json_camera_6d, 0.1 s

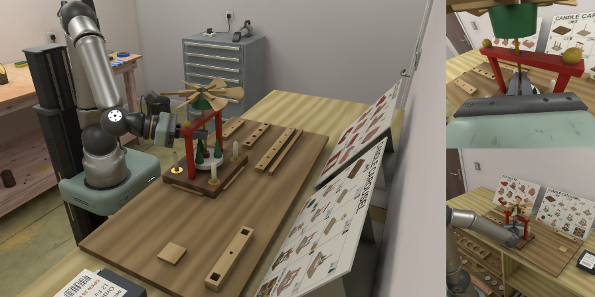R -53 -37 881, 98 14 15, 6 50 -87, 5. Base. Camera 1381, -1 -88 -48
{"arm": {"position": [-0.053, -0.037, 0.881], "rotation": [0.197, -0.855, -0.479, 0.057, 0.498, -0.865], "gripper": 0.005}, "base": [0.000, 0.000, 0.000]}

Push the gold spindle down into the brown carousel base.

{"arm": {"position": [-0.053, -0.037, 0.881], "rotation": [0.200, -0.856, -0.476, 0.061, 0.496, -0.866], "gripper": 0.000}, "base": [0.000, 0.000, 0.000]}
